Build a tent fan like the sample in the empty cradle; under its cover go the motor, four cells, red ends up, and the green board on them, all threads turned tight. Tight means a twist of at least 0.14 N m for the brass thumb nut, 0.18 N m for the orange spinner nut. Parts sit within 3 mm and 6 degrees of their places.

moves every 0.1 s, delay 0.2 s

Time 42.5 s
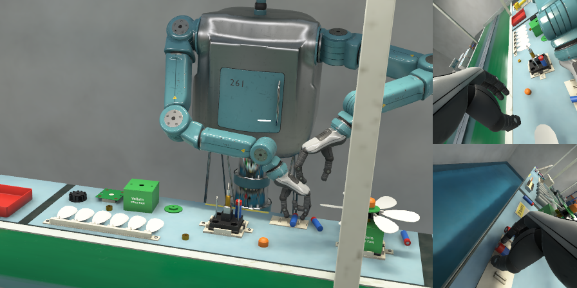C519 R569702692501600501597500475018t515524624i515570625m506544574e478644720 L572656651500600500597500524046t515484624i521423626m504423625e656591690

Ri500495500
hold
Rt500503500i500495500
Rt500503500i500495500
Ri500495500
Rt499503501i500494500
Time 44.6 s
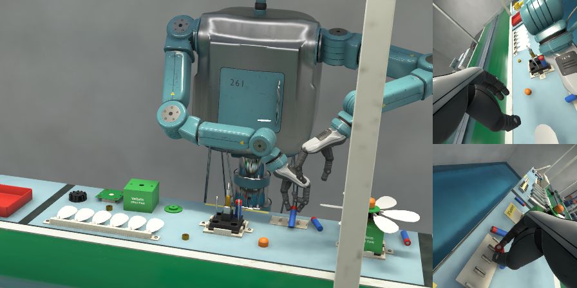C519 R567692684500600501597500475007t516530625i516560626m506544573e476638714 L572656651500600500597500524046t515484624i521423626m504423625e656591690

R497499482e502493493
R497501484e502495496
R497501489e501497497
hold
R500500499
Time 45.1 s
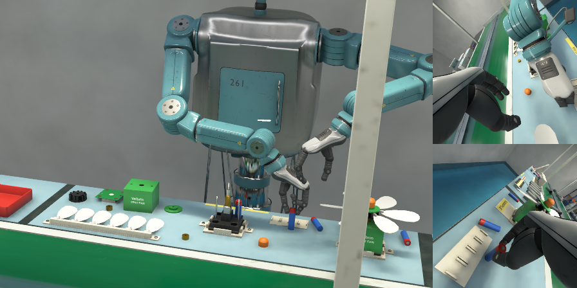C519 R565692676500600501597500475007t516530625i516560626m506544573e477634710 L572656651500600500597500524046t515484624i521423626m504423625e656591690

hold
hold
Rt500507498i501495498
R500499500t501512497i502491497m500500497
R498493500t501516495i502487495
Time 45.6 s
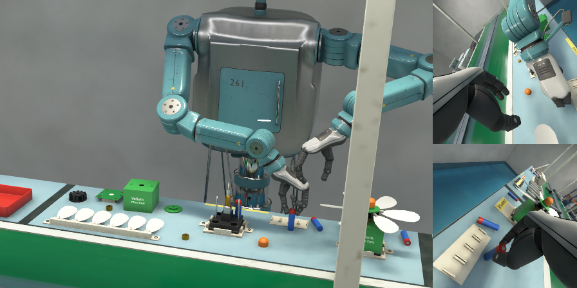C519 R565692675500600501597500475007t516530625i516559625m506544573e477634710 L572656651500600500597500524046t515484624i521423626m504423625e656591690

R493486498m500500497
R483482495500497500500i502486495m500500497
R473481492500494500500
R462483489501492500500m500500497
R455484488501490500500
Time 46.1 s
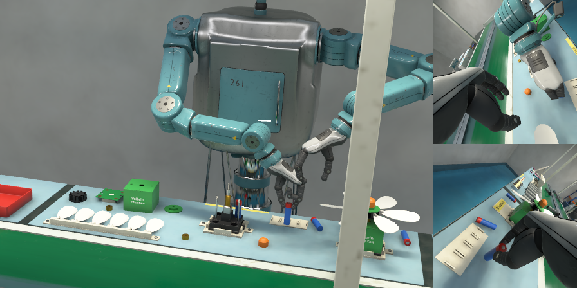C519 R558685674500600500598500479005t516532624i516559625m506544568e470631708 L572656651500600500597500524046t515484624i521423626m504423625e656591690

R452486487501488500500m500500497
R452489487501487500500
R454492486501489500500m500500497
R458496488501491500500
R467502491500494500500
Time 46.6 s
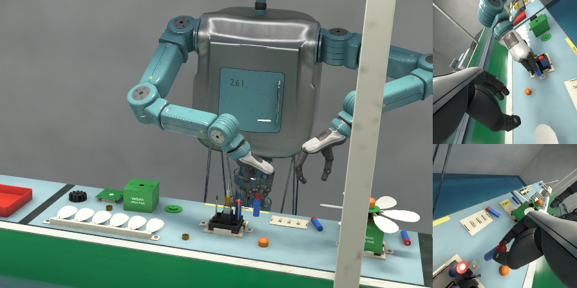C519 R534678668501600502600499499005t516532624i516559625m506544564e453625708 L572656651500600500597500524046t515484624i521423626m504423625e656591690

R476508494500497500500
R488513497
R496515499
R500510500
R500504500
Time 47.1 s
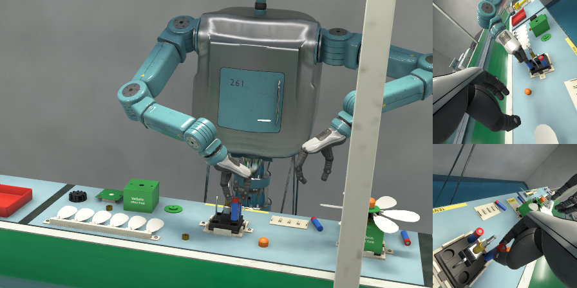C519 R523682666501600502600499505005t516532624i516559625m506544563e449625711 L572656651500600500597500524046t515484624i521423626m504423625e656591690

hold
hold
R501501499503499500500
R501503499505499500500
R501506499504500500500
R501508500
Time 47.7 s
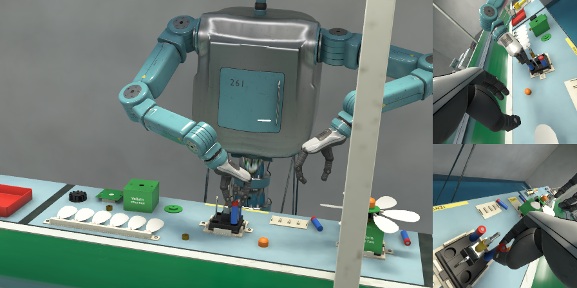C519 R523684666501600505600499506005t516532624i516559625m506544563e451626710 L572656651500600500597500524046t515484624i521423626m504423625e656591690

R500510500
R499510500
R500506500
hold
hold
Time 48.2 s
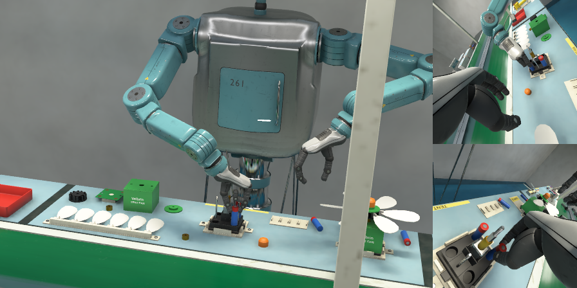C519 R523688666501600507600498505005t516532624i516559625m506544563e453627711 L572656651500600500597500524046t515484624i521423626m504423625e656591690

hold
Li500498500
Lt500507501i499492501m500510495
Lt500517501i497482501m501525480
Lt500523500i495476499m502531460
Lt500521498i495481497m502520461
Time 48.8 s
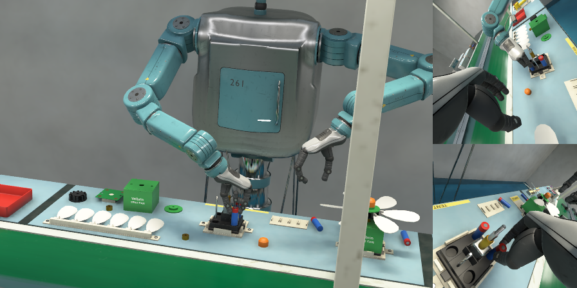C519 R523688666501600507600498505005t516532624i516559625m506544563e453627711 L572656651500600500597500524052t515491625i520414627m504435618e656591690

Lm501509474
Lm500501488
Lm500501494
Lm500500496
R500501500t501507498i501493498 L505500501t500495501i500505501
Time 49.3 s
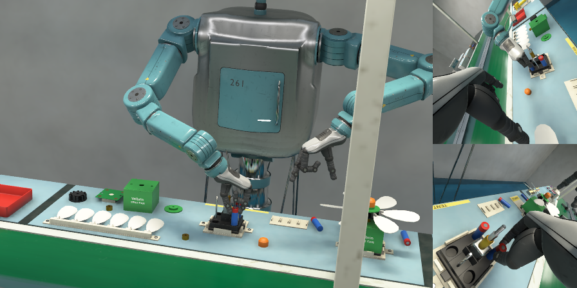C519 R523688666501600507600498505005t516532624i516559625m506544563e453627711 L572656651500600500597500524071t515512623i515394624m506456576e656591690

Rt500499500i500499500 L515500502t500489501i500511501
Ri500501500 L528500504500502500500t500488501i500511501
Rt500499500i500502500 L541502506500504500500t500488500i500512500
R500496500t500499500i500502500e497495498 L549504508500505500500t500489500i500513500
R500487500t500497500i500503500 L553505508500506500500t500488500i500513500
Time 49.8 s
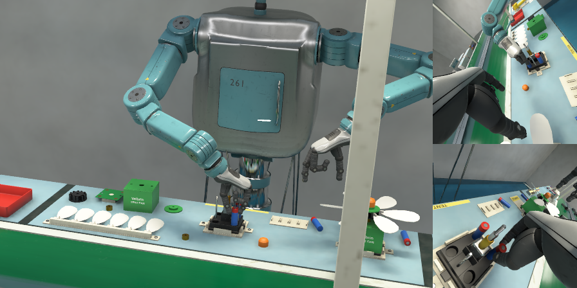C519 R523689666501600507600498505008t515530624i516561625m506544563e453627711 L583656652500600500598500521052t515499625i515408625m506456574e661590698

R498478499t500495500i500506500m500500503 L555506508500507500500t500488500i500513500
R494472500500501500500m500499504 L555509508500508500500t500489500i500512500
R485471502500504500500t500498500m500498505 L554512508500508499500t500491500i500507500
R474472504499508500500m500499506 L553515508500509499500t500492500i500504500
R463475507499513500500m500500505 L552519508500509499500t500501500i500502500
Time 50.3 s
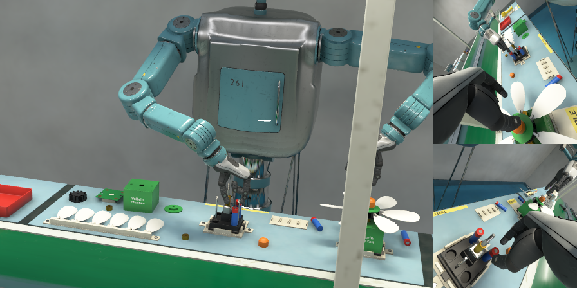C519 R520677666501600507600499503015t515525624i516567626m506543567e447622710 L612660655500600500600501510025t515482625i515427625m506456574e668585712

R456477508499517500500m500501504 L551523508500508500500t501493498i501512498m500500498
R452480509499519500500m500500502 L547529507500508500500t500497500i500503500m501500500
R450483509499520501500i499500500m500500502e456483535 L542535506500508499500t500490499i500507499m500500499
R450485509499520501500m500500502 L533541505500507499500t499501501i499496501m500500501
R450485509499521501500 L523545504500505499500t499502501
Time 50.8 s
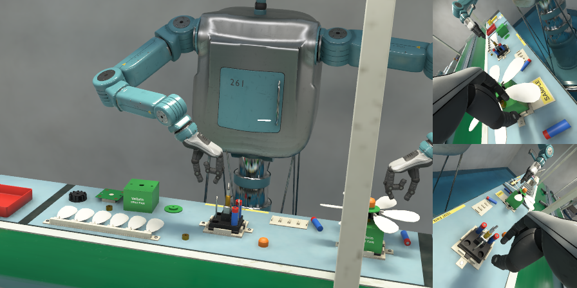C519 R498666671502600503596499473015t515525624i516568626m506543573e425616726 L637674658499600500600501495015t515475624i516433625m506457573e668587711

R450487510499521501500m500501501 L514541502500503499500
R450487510499519501500 L507532501t500501500
R451489509499517501500 L502520500
R453490508500515501500 L500509500
R460492507500510501500
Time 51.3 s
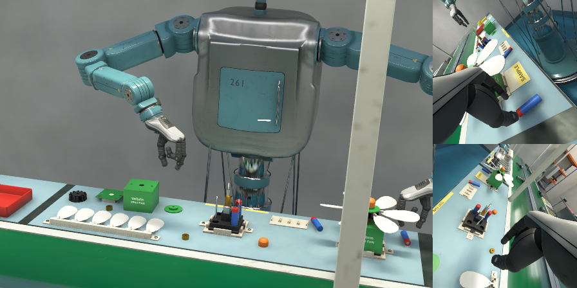C519 R472659677501600500581499441015t515525624i515568626m506544574e410606748 L644692659500600500599500490017t515476625i515431625m506457574e663596703

R471494505500505501500
R483497503
R493499501500501500500
hold
hold
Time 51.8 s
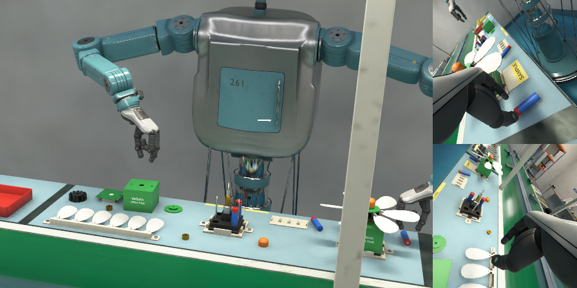C519 R459656680500600500574500433016t515525624i515568626m506544574e406600758 L644692659500600500600500490017t515476625i515431625m506457574e663596703

L500506500e498502496
R500500500 L499512500500501500500e495505492
L499517500e493508489
L500519500e493513491
L500518500
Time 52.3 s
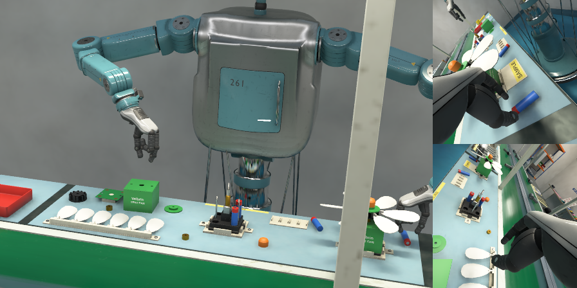C519 R459656680500600500574500433016t515525624i515568626m506544574e406600758 L644697659500600500599500489017t515476625i515431625m506457574e661598700

L499515500
L500508500
hold
hold
hold
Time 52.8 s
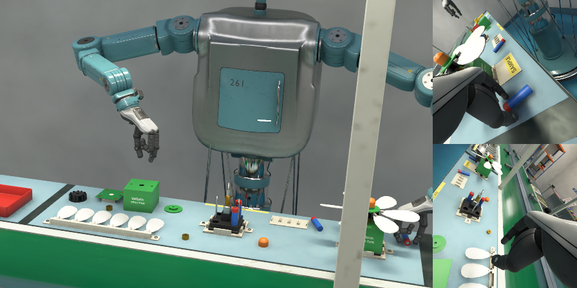C519 R459656680500600500574500433016t515525624i515568626m506544574e406600758 L644703659500600500599500489017t515476625i515431625m506457574e659603698

Lt500494500i500505500
hold
Lt500494500i500505500
Lt500495500i500505500
Lt500496500i500505500
Lt500495500i500506500
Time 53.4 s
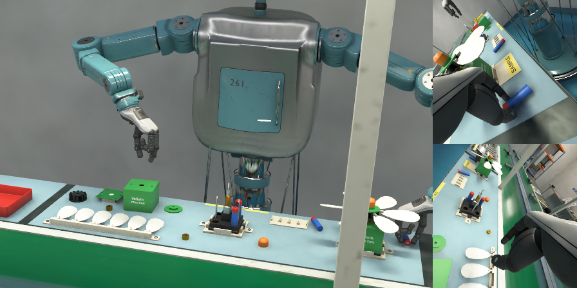C519 R459656680500600500574500433016t515525624i515568626m506544574e406600758 L644703659500600500599500489008t515469625i515436626m506457574e659602698

Lt500498499i500502499
Lm500500499
hold
L499499500m500500498
L502498499
L507498499
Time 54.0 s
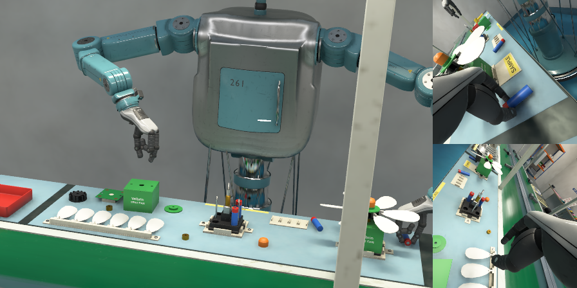C519 R459656680500600500574500433016t515525624i515568626m506544574e406600758 L644703659500600500599500489006t515468624i515438625m506456573e659602698

L511499498e499505503
L512499498
L509498500
L504494501
L501491504
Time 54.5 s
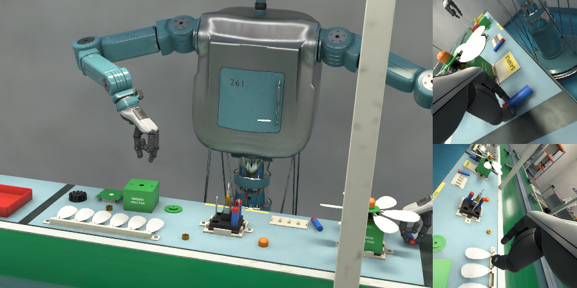C519 R459656680500600500574500433016t515525624i515568626m506544574e406600758 L648702658500600500599500489006t515468624i515438625m506456572e659604699

L501487506
L501486509
L501486512
L501488515
L501490517
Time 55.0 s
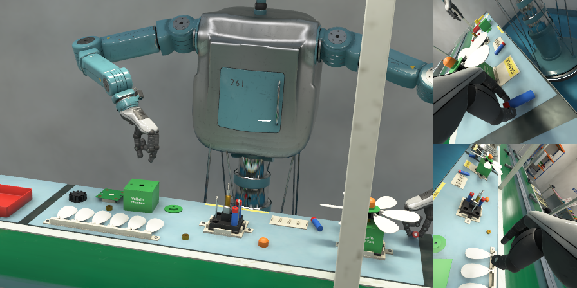C519 R459656680500600500574500433016t515525624i515568626m506544574e406600758 L649696661500600500599500489006t515468624i515438625m506456572e663598704

L501493517
L501495517
L501498516
L501500515
L500501511
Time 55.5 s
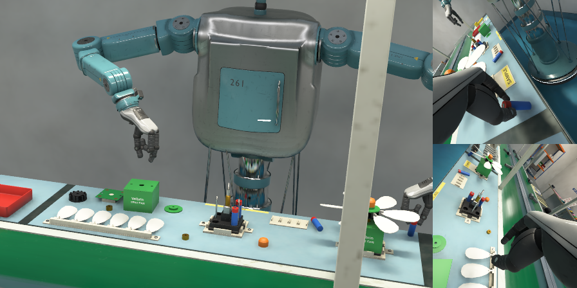C519 R459656680500600500574500433016t515525624i515568626m506544574e406600758 L650692669500600500599500489006t515468624i515438625m506456572e667592710

hold
L500500501
hold
hold
Lt500499500i500501500
Lt500499500i500501500
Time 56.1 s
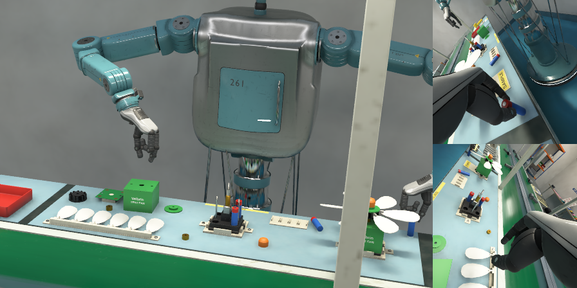C519 R459656680500600500574500433016t515525624i515568626m506544574e406600758 L650692673500600500599500489006t515469624i515438625m506456572e667590711

Lt500501500i500499500
Lt500502500i500498500
hold
Li500498500
Lt500501500m500500501
hold
Lt500501500
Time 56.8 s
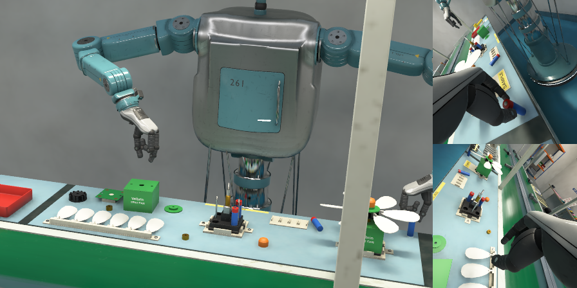C519 R459656680500600500574500433016t515525624i515568626m506544574e406600758 L650692673500600500599500489010t515471624i516435625m506456573e667591711

L501500500m500500501
L502500500m500500501
hold
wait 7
Le500501501
Le500501501
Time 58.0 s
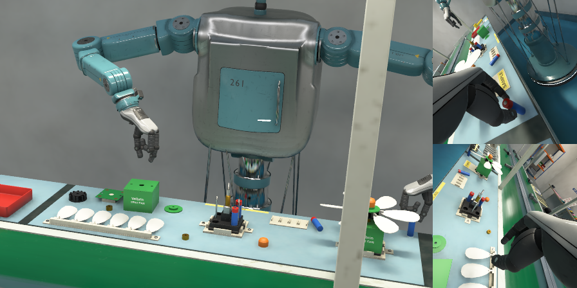C519 R459656680500600500574500433016t515525624i515568626m506544574e406600758 L651692673500600500599500489010t515471624i515435625m506456574e667591711

Le500501501
Le500500501
Le499502501
Le500501502
Le500502502
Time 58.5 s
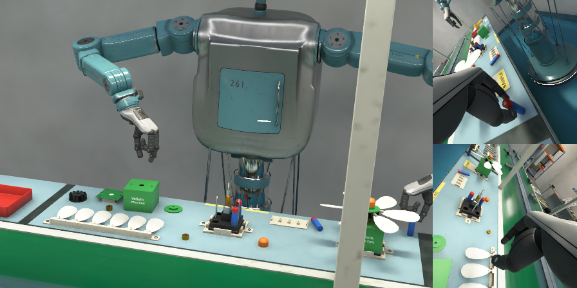C519 R459656680500600500574500433016t515525624i515568626m506544574e406600758 L651692673500600500599500489010t515471624i515435625m506456574e668591712

Le502509510
L500500500
Le502512514
Le502512516
L502499500e501515517
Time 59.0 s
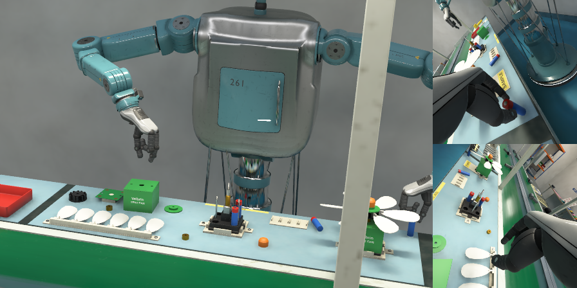C519 R459656680500600500574500433016t515525624i515568626m506544574e406600758 L650692673500600500599500489010t515471624i515435625m506456574e668594714

Le500517516
Le498521517
Le496525518
Le494527518
Le492528515
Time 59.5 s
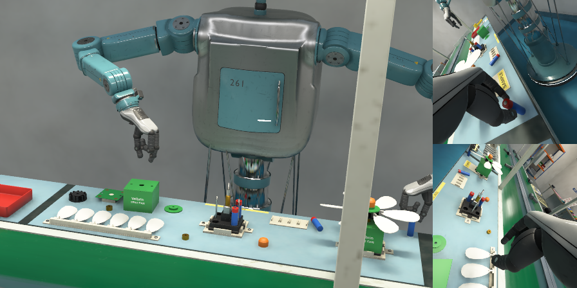C519 R459656680500600500574500433016t515525624i515568626m506544574e406600758 L651692673500600500599500489010t515471624i515435625m506456574e668604723

L500500500e489530514
Le487531512
Le487527509
hold
hold
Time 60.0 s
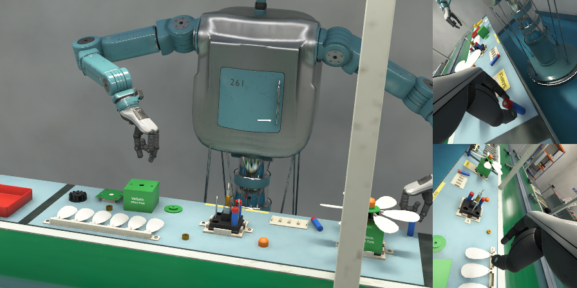C519 R459656680500600500574500433016t515525624i515568626m506544574e406600758 L651692673500600500599500489010t515471624i515435625m506456574e663619731

hold
Le498504501
Le491516503
Le482527503
Le477532501
Le475532497
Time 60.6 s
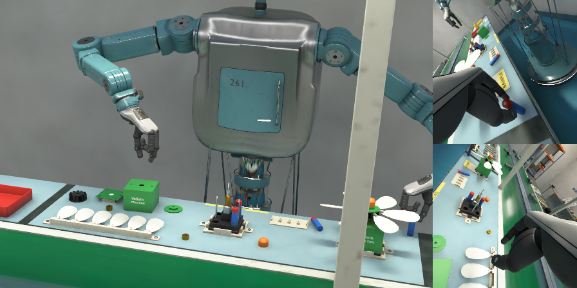C519 R459656680500600500574500433016t515525624i515568626m506544574e406600758 L651692673500600500599500489010t515471624i515435625m506456574e658626732

Le474530494
Le473527490
Le472524487
Le476518487
hold
